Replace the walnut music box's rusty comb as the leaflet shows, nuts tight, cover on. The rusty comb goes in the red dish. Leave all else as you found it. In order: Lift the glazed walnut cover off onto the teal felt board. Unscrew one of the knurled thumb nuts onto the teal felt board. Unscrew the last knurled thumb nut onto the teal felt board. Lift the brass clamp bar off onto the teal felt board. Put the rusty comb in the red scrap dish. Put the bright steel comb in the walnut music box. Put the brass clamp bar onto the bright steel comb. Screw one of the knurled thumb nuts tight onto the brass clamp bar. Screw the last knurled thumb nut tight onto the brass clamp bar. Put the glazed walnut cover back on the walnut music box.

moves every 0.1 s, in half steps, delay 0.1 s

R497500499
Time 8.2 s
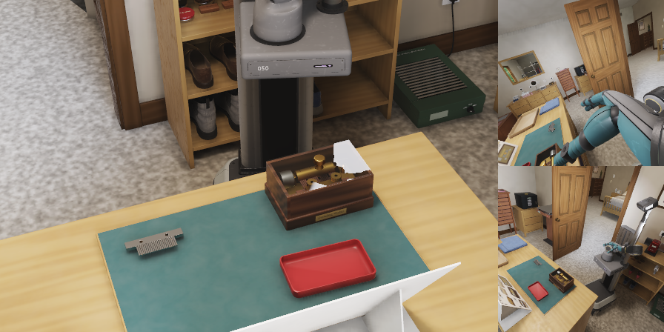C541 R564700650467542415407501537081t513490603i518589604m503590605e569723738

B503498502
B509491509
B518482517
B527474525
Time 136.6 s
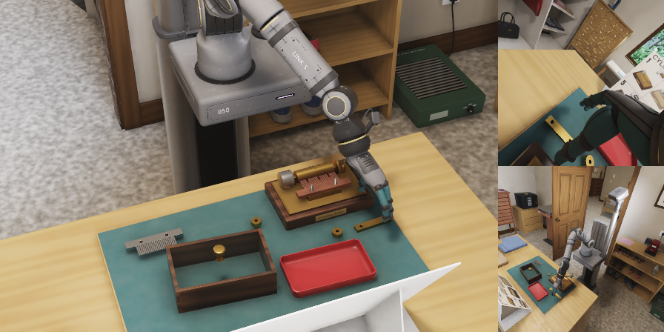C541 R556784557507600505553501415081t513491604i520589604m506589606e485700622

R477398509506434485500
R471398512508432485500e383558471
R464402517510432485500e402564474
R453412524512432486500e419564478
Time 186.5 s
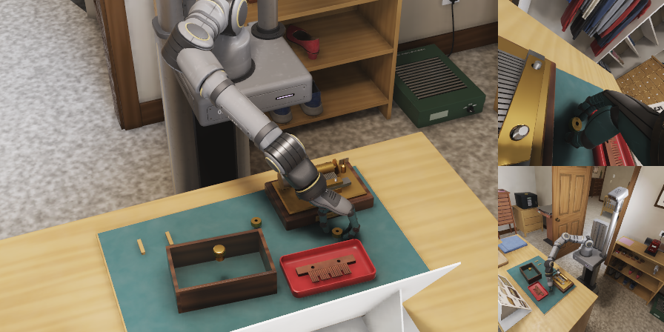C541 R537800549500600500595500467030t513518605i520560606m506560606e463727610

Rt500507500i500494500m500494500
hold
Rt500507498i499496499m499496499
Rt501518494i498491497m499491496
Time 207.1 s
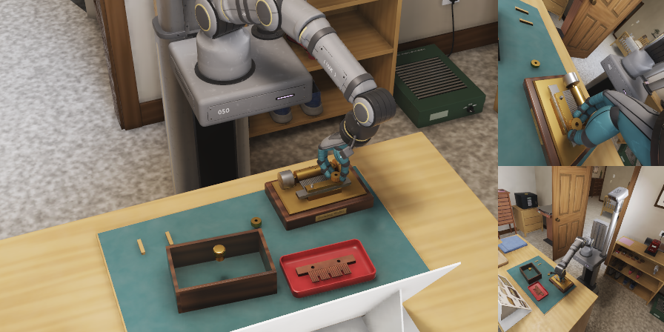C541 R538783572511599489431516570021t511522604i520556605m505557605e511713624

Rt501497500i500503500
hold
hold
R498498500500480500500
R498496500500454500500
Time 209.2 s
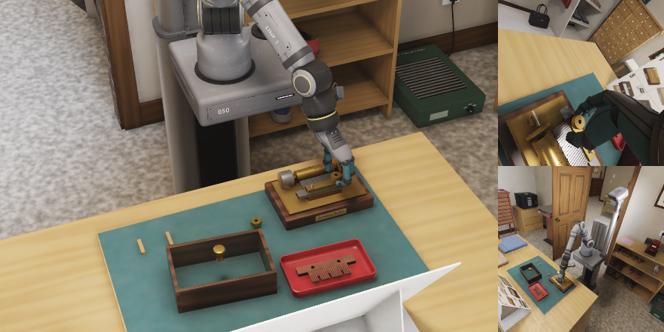C541 R538783574486598512566518427029t512519604i520560605m505561605e482688634

R499486494501336492500
R497486492503336492500
R495492495503334494500
R496498497503334496500
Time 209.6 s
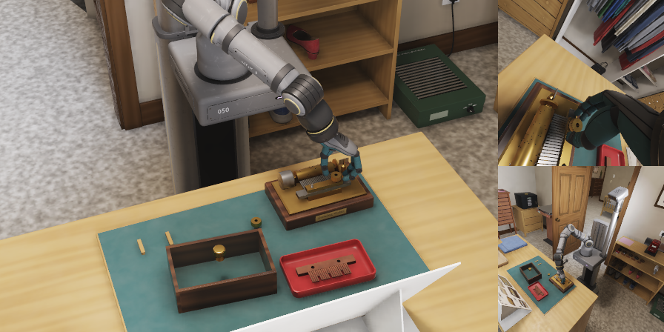C541 R538782573482598498598518505029t512519604i520560605m505561605e464705619

R496502501506334497500
R496504502506334499500
R496504502506334501500
R496504502504334501500t501501500
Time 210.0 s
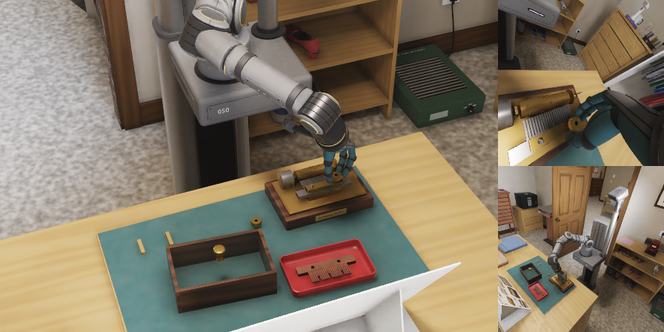C541 R538782572491599486558517580029t512519604i520560605m505561605e472720610

R496502502504348501500t501505500i500496500m500495500e603540499
R496500502504372501500
R496500502504410503500i500496500m500495500
Rt500501500m500498500
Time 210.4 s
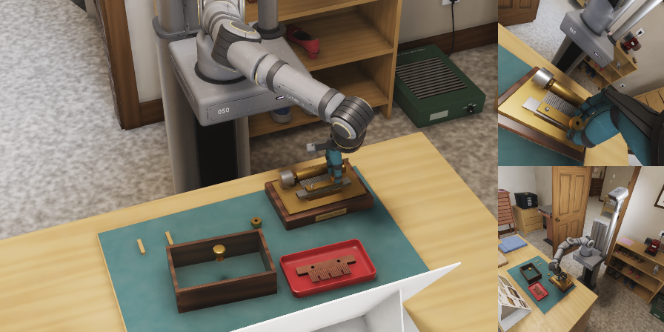C541 R538783572503599485484516597021t513523604i520557605m505557605e487727609

R498500502t501510497i499495499m500495498
Rt503526489i498487496m500487494
Rt503528488i498486496m500486494
R498498500500498500500t503527488i499488495
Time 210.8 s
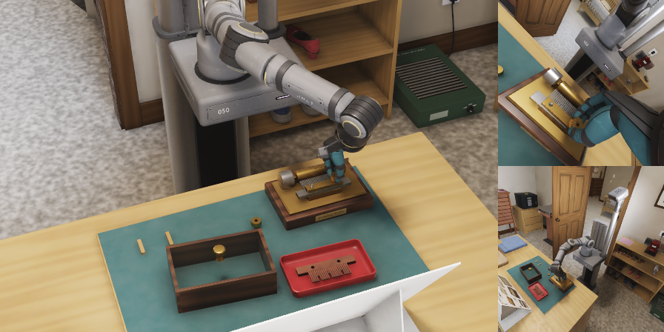C541 R538783572504599486469514594015t513526603i519553605m505554604e492728610

Rt503529486i499487495m499487494
R498498500t503526488i498489496m499489495
Rt502522491i498492497m499491496
R498498500500516500500t502521492
R498498500500538498500t501518493i499493498m499493497
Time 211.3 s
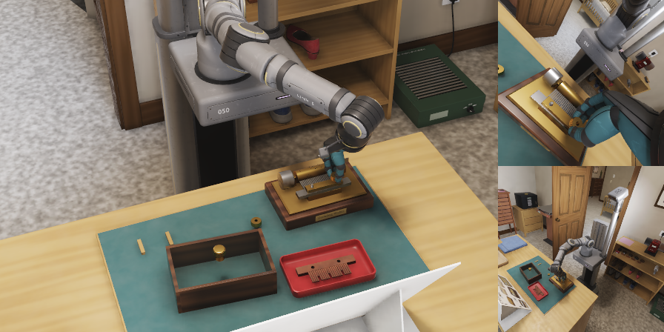C541 R538783572504599486468514594014t513526604i520553604m505553604e492728610

R500498500500574498500t501516495i499494499m500494498
R500498500500608498500t501514495i499495498
R500498500500634500500t501513496i499495498m500495498e409480496
R500498500500648500500t501512496
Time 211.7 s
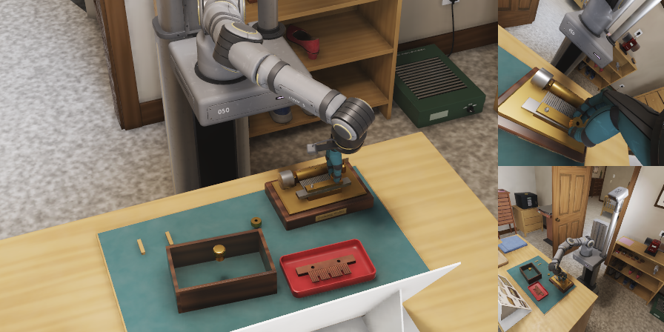C541 R538783572500599485499515599015t513526604i520554605m505554605e487727609

R500498500502654498500m500494498
R500498498502656498500t502517494i499492498m500491497
R500498498502656498500t502521492i499490497m500489496
R500498498502654498500t503524490i498488496m499488495
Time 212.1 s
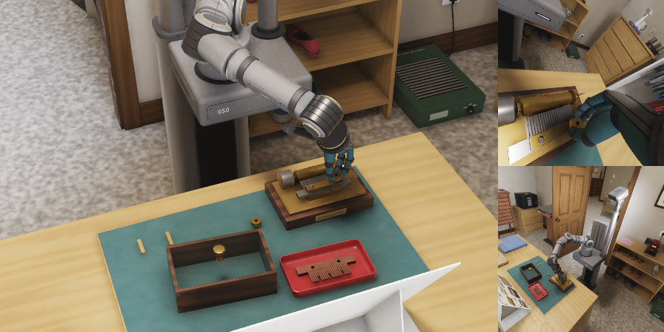C541 R538783572489599489570516570015t513527603i520554604m505554605e471721610

R500498498499650496500i498487496m499487495e457408556
R500498498499644496500t502523491i498488496
R498498498499634496500t501521492i498489497m500490496
R498500498500624498500t501519493i498491497m500491497
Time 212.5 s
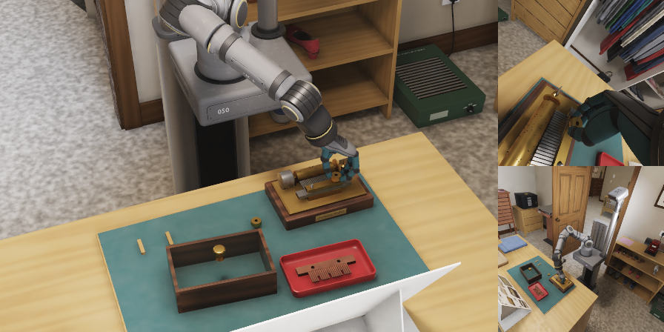C541 R538783572484599500599516498014t514527604i520553605m504553605e463707618

R498500498500616498500t501516494i499493498m501493497
R496500499500608498500t500512496i499494498m501495498
R496498497500602498500t500510497i499496499m501496498
R496498499500598500500t500509498i499496499m500496499
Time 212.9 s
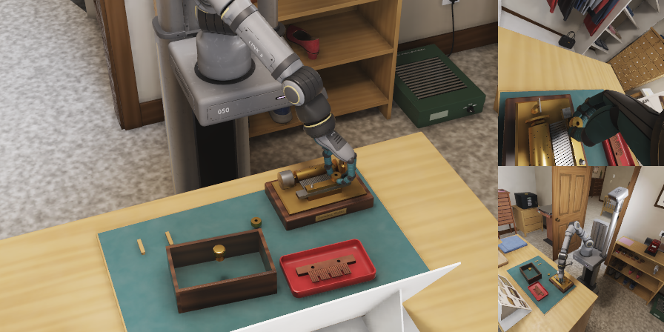C541 R538783573488599509578515439014t513527604i520553605m505554605e473693629

R496498499500596500500t501510497i499495499m499494498
R498496498498596500500t501513496i499493498m499492498
R496498499498600500500t501514495
R496498499498606500500i499492498
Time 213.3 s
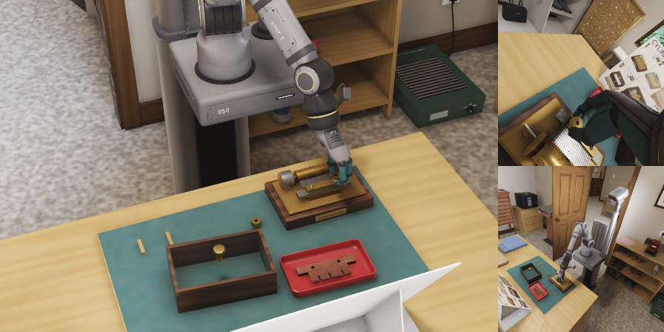C541 R538783573495599514537515408015t513527604i520554605m505554605e487687638

R496498499498614500500t501513496e560512510
R496498499498622502500
R496498499500630502500t501511497i498494498m500494498
R496498499500638502500t500510497m500495498
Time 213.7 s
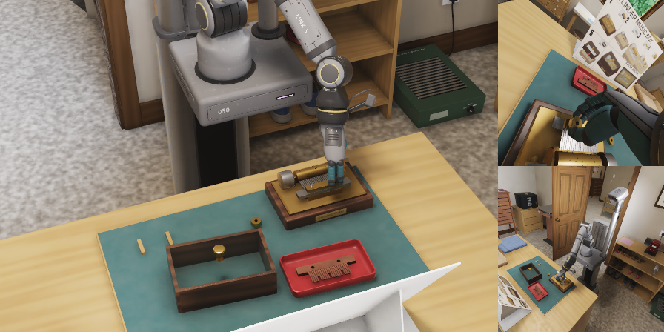C541 R538783573504599515480515403015t513526604i521554605m505554605e497687641

R496498501500644502500t500509497i499496498m500496498
R496498502498650502500t500508498i499497499m500497499
R496500502498652502500m500498499
R496500502500654502500t501512497m500497499
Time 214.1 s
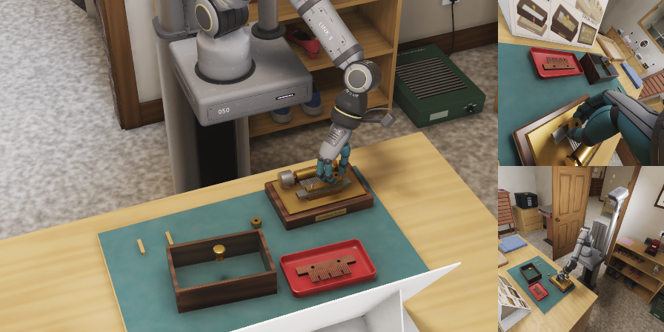C541 R538783572513599509419515444016t513525604i520553604m505553605e506695637

R498500502500656500500t501513496i500496499m500496498
R499500504502656500500t501514496i500495499m500495498
R498500502502642500500t502513496
R498500502502618500500
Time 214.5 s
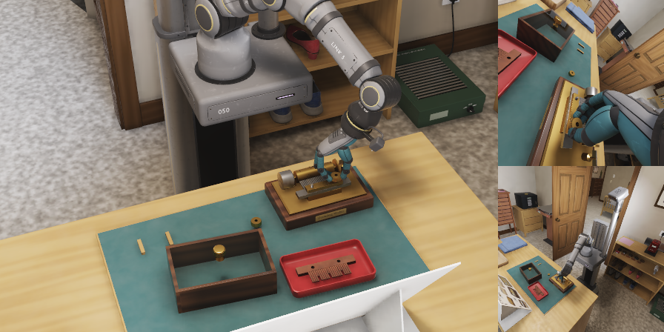C541 R538783572514599495407515532015t512525604i520553605m505554605e513709628

R498498502502582500500t502511497i499496499
R498498500500548500500t502510497i499497499m500496499
Rt501505499i499498500m500498500
Rt499500500i501500500m500501500
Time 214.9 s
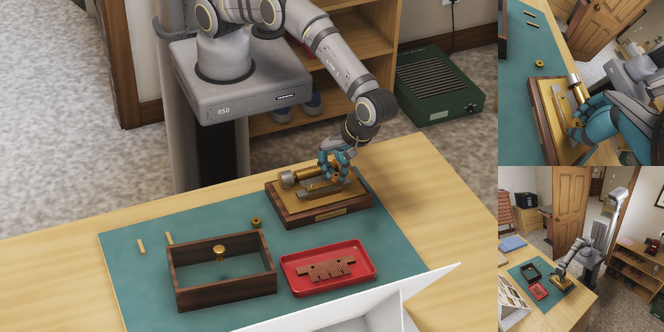C541 R538783572510599490429514569015t513525604i520553605m505554605e512714624

R498498500t500499500i500501500
Rt500499500i500502500m500502500
Rt500498500i500503500m500502500
Rt500497500i500503500m500504500
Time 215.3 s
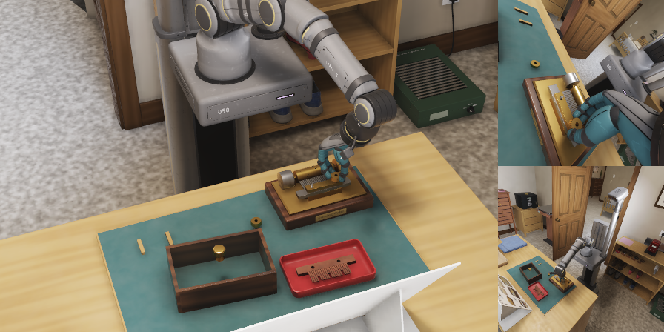C541 R538783572510599489431515571019t512523605i520555605m505555605e512714624

Rt500495500i500504500m500504500
hold
Ri500503500
hold
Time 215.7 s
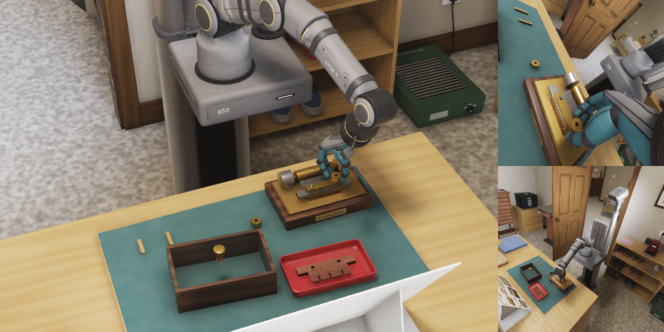C541 R538783572510599489431515571029t512518605i520560605m505560605e512714624

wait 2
R498498500500486500500
R498498498500462500500
R498496498500428500500e500470518
R498496498502394500500
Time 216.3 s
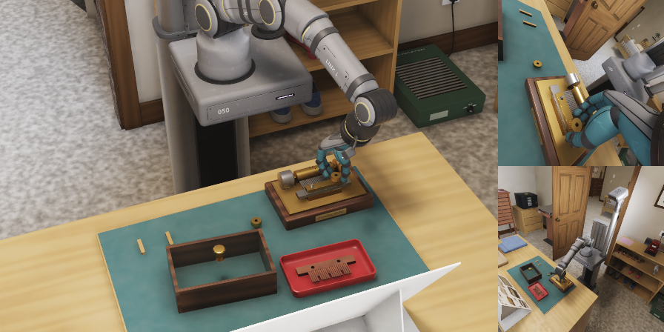C541 R538783572511599490427515566029t512518605i520560605m505560605e512713625

R500494498500368500500
R500496498500354500500
R500496500500348500500
R500498500500344502500
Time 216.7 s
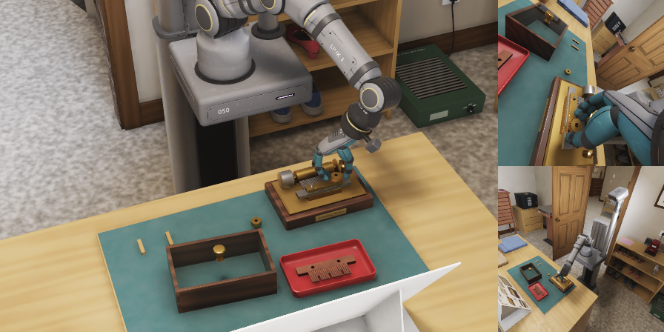C541 R538782572515599498402515511029t512518605i520560605m505560605e512705631

R500498500500344502500
R500498500498344502500
R500498500498344500500
R500498502500344500500
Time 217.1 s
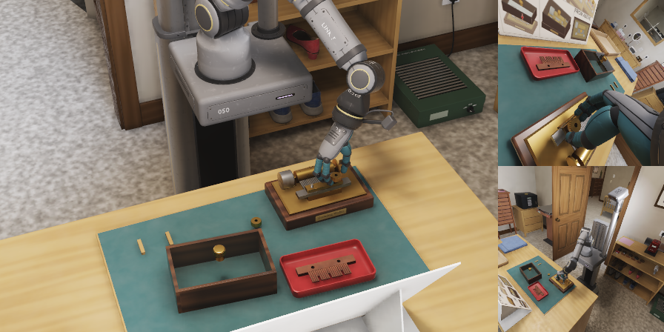C541 R538782572510599511433515427029t512518605i520560605m505560605e503691640

R500498502500346500500
R500498502500346500500e416476493
R500498502500346498500
R500498498500346498500
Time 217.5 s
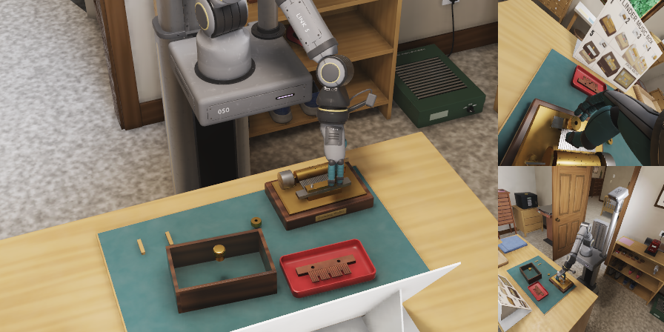C541 R538782573499599516499516401029t512518605i520560605m505560605e495687641

R499496496498346496500
R501494496498346496500
R501490494499346494500
R501486494501346492500m501500500
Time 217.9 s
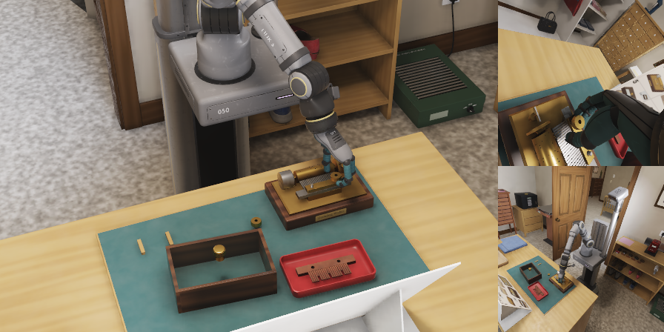C541 R538784574486598511572517433029t512518605i520560605m505560605e477690631

R499488492503346492500
R497492494503346494500e468632419
R496498497503346496500
R496502499504346498500
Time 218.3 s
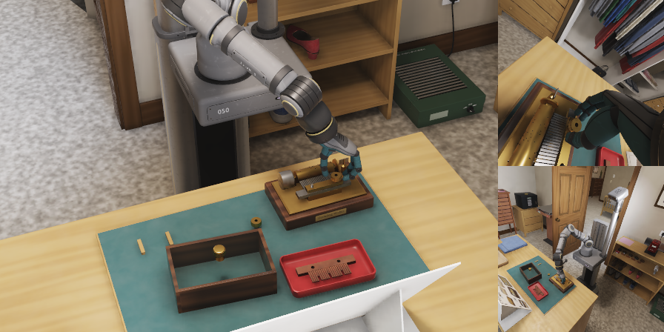C541 R538782573485599496597516518029t512518605i520560605m506560605e464712615

R494504501504346498500
R496504502504344499500t500501500m499499500
R496502502504358499500t500506500i500495500m499494500
R498502502502382502500
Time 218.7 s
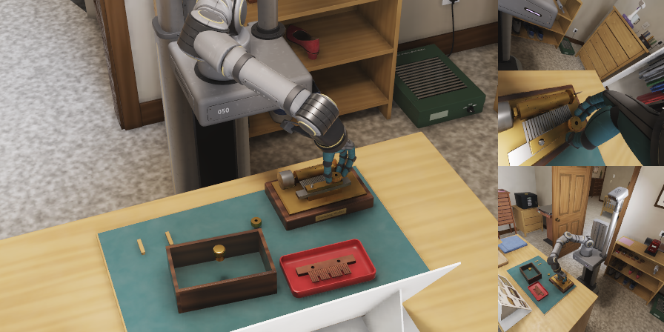C541 R538782572493599487552515584029t512518605i520560605m505560605e477724609

R498500502502418502500t500505500i500495500m500495500
R498500502502452502500t501504499i499499500m500498499
Rt502516495i498493498m500493497
Rt502519493i498492497m500491496
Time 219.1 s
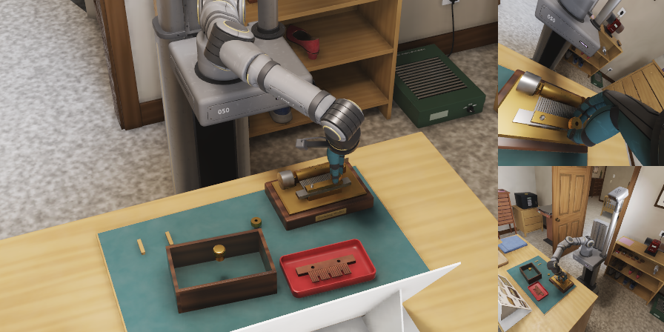C541 R538783572499599486511514598018t513525604i520555605m505555605e485727609

Rt501511496i499495498m500495497
Rt501514495i500494498m500493497
Rt501517494i499493498m500492497
R498498500498514500500t502519493i499492498m500491497
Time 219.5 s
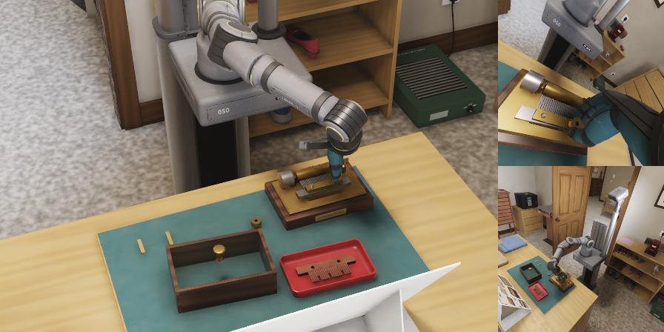C541 R538783572499599486509514599015t513526604i520554604m505554604e486727609

R498498500498538500500t502523491i499490497m500490496
R498498500498574500500t501519493i499492498m500492497e443486497
R500498500500608500500t502520492i499492497m499491496
R500498500500634500500
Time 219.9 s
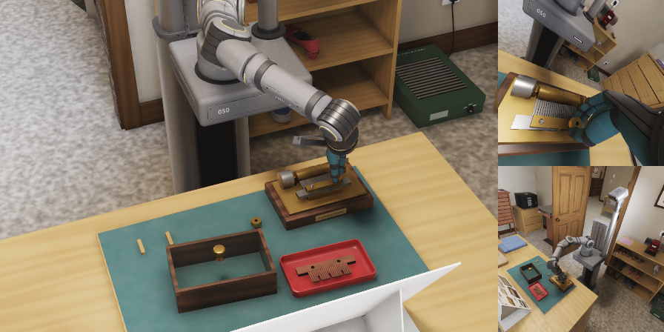C541 R538783572495599486531515594014t512527604i520553605m505554605e482726609

R500498500500648498500t503519492
R500498500500654498500t503517494i498493498
R500498500501654496500
R500498498501650496500e457406558
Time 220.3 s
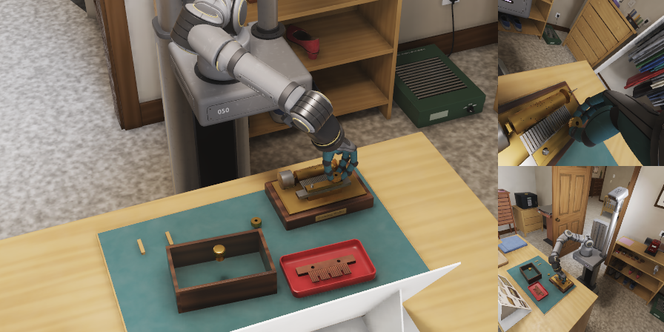C541 R538783572486599492587516546014t513527603i520554604m504554604e468718612

R500498498499644496500
R498498498499636496500m501492497
R498500498500626498500
R498500498500616498500t501516494
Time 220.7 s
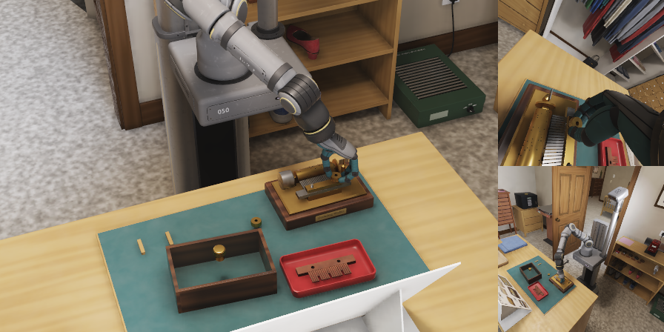C541 R538783573485599504595515473014t513527604i519554605m505554604e464703621

R498498498500608498500
R496498499498602498500m500492497
R496498499498598498500
R496496499498598498500
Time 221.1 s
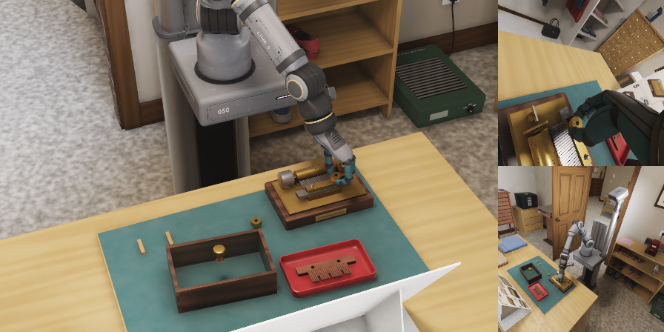C541 R538783573490599511564515425014t513527604i519554605m506554604e478690632

R498496498498598500500m499492497e581484548
R498496498500602500500
R496498499498606500500
R496498499498614502500
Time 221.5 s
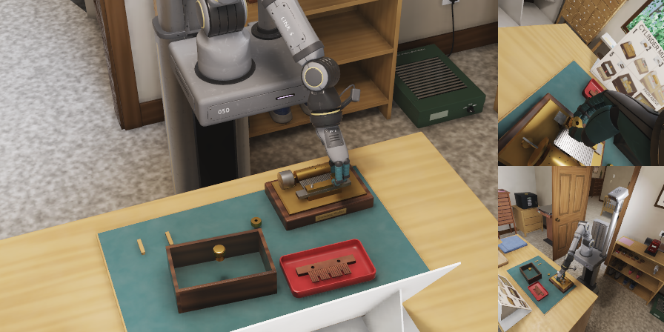C541 R538783573498599515518515403014t513527604i519554605m505554605e491686640

R496498499498622502500t501512495i500494498m500493497
R496498499498632502500t501515495i499493498
R496498499498638500500t500513495i499494498
R496498501498646500500t501518493i499492498m500492497
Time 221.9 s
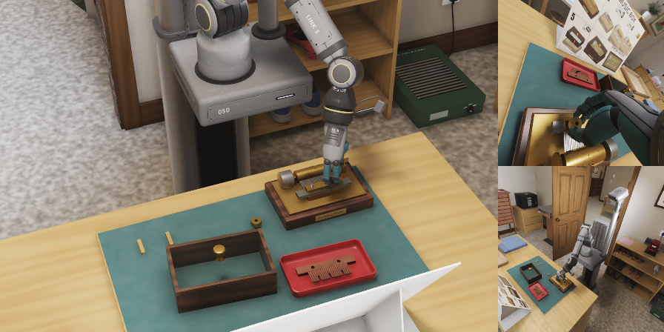C541 R538783573507599513454515412015t513526604i520554604m505554604e500689641

R496498501498650500500t502520492i499491497m500491496
R496498502500654502500t503524491i499489497m500489496
R496498502500654502500i498490497
R496498502500642500500t503522491i498491497
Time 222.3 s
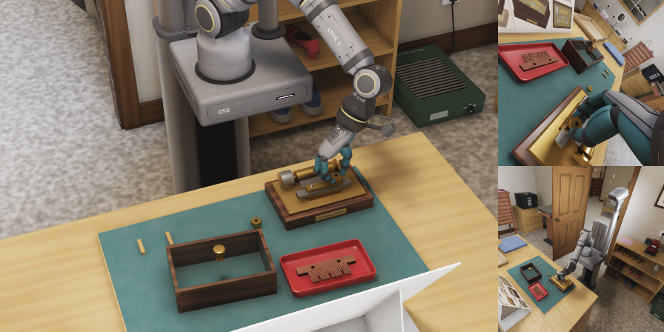C541 R538783572514599503405514472014t512526604i520552604m505553605e510697636

R496498502500618500500t503520493i498493498m499491497
R496498502500584500500t503515495i499495498m499493497
R496498501502548500500t502511497i499497499m500495498
Rt501506498i500498499m500498499
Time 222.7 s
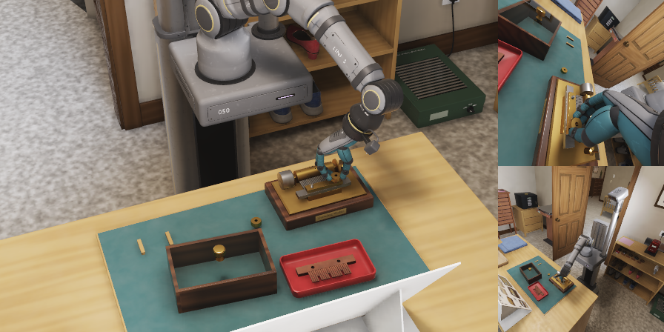C541 R538783572513599495406514532014t512526604i520553605m505553605e514708630

R498498500t499500500i500499500m501500500
Ri500501500m500501500
Rt500499500i500502500m500502500
Rt500499500i500503500m500503500
Rt500498499i500503500m500504500
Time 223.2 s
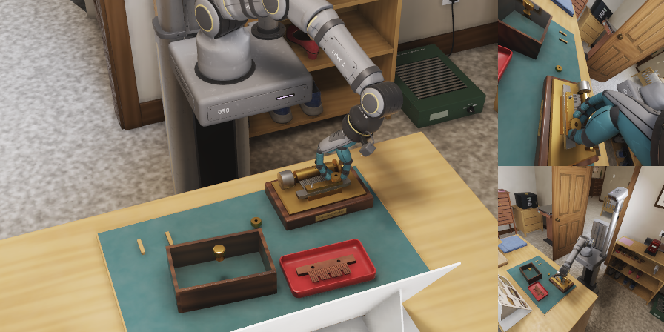C541 R538783572512599495408514537019t511523604i520554605m505555605e514709629

Rt501495500i500505501m500504500
Rt501496500m500503500
Rm500502500
hold
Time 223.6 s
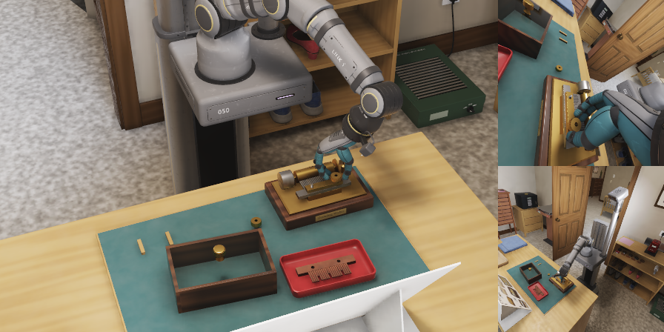C541 R538783572513599495408514537028t512519604i520560606m505560605e514709629

R498498500500486500500e492490501
R498498498500464500500
R498496498500428500500
R498494498500394500500
R498494498500368500500
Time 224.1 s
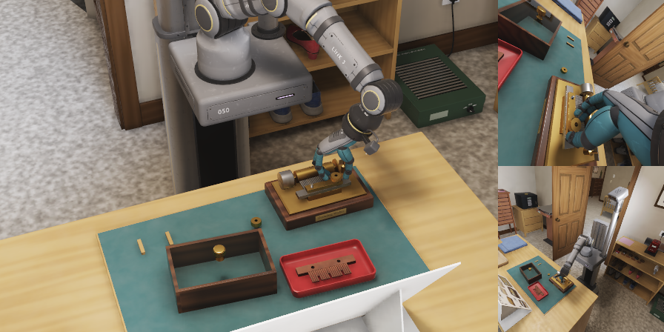C541 R538783572514599498402514516028t512519604i520560606m505560605e512705631

R500496500500352500500
R500498500500346502500
R500498500500346502500
R500498500500346502500
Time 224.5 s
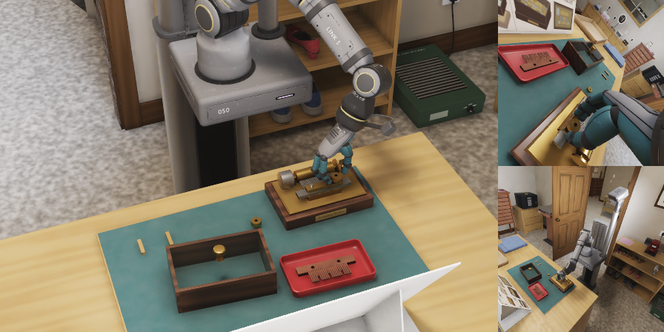C541 R538782572512599507414514452028t512519604i520560606m505560605e508696637

R502498502500344500500
R500498502500344500500
R500498502500344498500
R500500500500346498500
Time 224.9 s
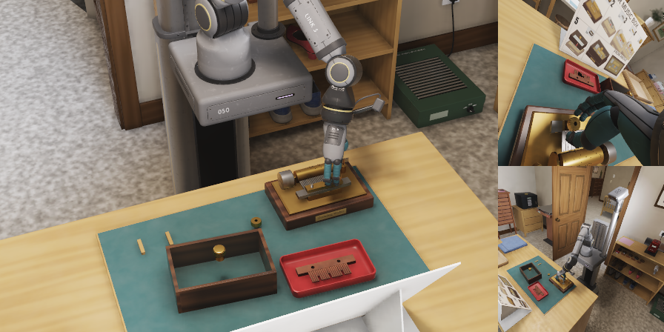C541 R538782573502599514478514404028t512519604i520560606m505560605e499688642

R500500498498346498500e380510443
R499498496498346498500
R499494496498346496500
R501488494499346492500
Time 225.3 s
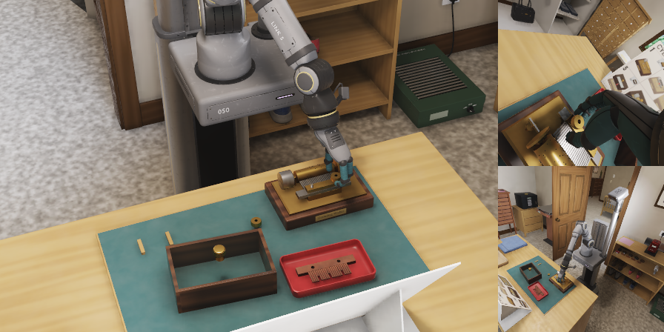C541 R538784574489599512556516419029t512519604i520560606m505560605e483688635

R501486494501346492500
R499486492503346492500
R497490492503346494500
R496496497503344496500
